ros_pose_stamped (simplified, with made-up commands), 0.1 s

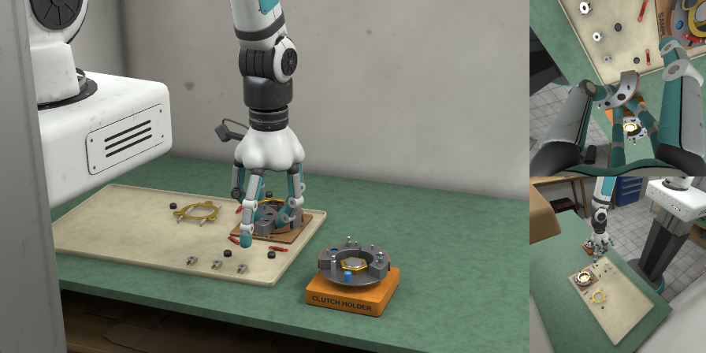R 516 -12 104, 0 0 -100, 44 -90 0, 21, tips 0 -18 146, 89 -29 145, 11 15 146, -11 15 146, -89 -29 145. Base. Camera -559 -677 667, 79 49 -37, 52 -85 -2
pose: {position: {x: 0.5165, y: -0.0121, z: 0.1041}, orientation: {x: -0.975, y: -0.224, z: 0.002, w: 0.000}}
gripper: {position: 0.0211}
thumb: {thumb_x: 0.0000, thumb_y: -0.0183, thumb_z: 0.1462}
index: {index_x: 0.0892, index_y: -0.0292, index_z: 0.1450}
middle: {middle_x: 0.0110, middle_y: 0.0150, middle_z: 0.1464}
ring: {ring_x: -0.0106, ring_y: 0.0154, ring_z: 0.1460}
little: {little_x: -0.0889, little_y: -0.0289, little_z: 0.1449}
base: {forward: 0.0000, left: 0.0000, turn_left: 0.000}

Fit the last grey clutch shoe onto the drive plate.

pose: {position: {x: 0.5115, y: -0.0345, z: 0.1073}, orientation: {x: -0.998, y: -0.069, z: 0.003, w: 0.000}}
gripper: {position: 0.0066}
thumb: {thumb_x: 0.0000, thumb_y: -0.0002, thumb_z: 0.1348}
index: {index_x: 0.0899, index_y: -0.0291, index_z: 0.1451}
middle: {middle_x: 0.0049, middle_y: -0.0009, middle_z: 0.1374}
ring: {ring_x: -0.0055, ring_y: 0.0014, ring_z: 0.1389}
little: {little_x: -0.0897, little_y: -0.0290, little_z: 0.1448}
